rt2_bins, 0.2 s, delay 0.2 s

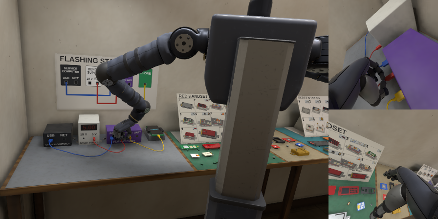R 492 -130 1116, 0 0 -100, 100 0 0, 96, tips 15 -12 123, 21 106 124, 4 106 125, -13 107 122, -28 104 102. L 292 531 832, 3 1 -100, 47 -88 0, 0, tips 17 -37 106, 20 -51 108, 7 -44 68, -10 -40 61, -21 -40 55. Base. Camera -783 142 1341, 95 15 -27, 18 -98 8

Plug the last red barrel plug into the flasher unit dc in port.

0 128 128 128 128 128 128 0 128 128 128 128 128 128 128 128 128 128 128 128 128 128 128 129 128 127 128 128 128 255 128 128 128 128 128 128 128 128 128 127 128 129 128 128 128 128 128 128
